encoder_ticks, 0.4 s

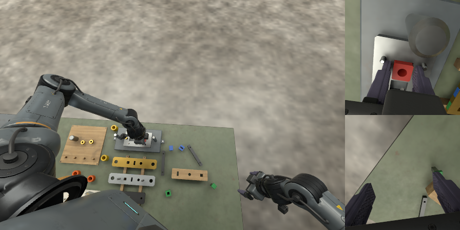R joints 85 58 -120 117 -59 -17 65, 350 -300 212, 0 0 -100, -98 18 0, 94. L joints 46 56 -106 105 -40 -35 67, 250 285 53, 0 0 -100, -86 -50 0, 38. Torso joints 612. Base. Camera 206 31 939, 30 20 -93, 56 -83 0
3016,2713,678,3381,1374,1849,2784,94,2574,2683,838,3246,1588,1651,2810,38,612,0,0,2048

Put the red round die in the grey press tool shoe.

3016,2713,678,3381,1374,1850,2785,94,2590,2714,859,3303,1537,1640,2869,46,612,0,0,2048
